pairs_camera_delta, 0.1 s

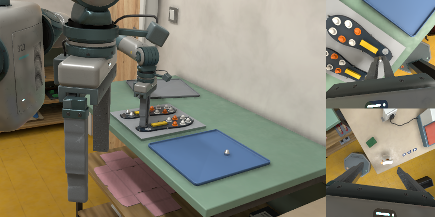R -105 82 534, -7 93 36, -5 35 -93, 128. L -74 51 1427, -7 93 36, -29 33 -90, 17. Base. Camera 595, 7 -93 -36

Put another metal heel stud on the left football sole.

R: position x=+0 y=+0 z=+0 | L: position x=-1 y=+1 z=+1 rotation rx=-1.8 ry=+24.2 rz=+9.3 grip=-17 | base forward=+0 left=+0 turn_left=+0.0
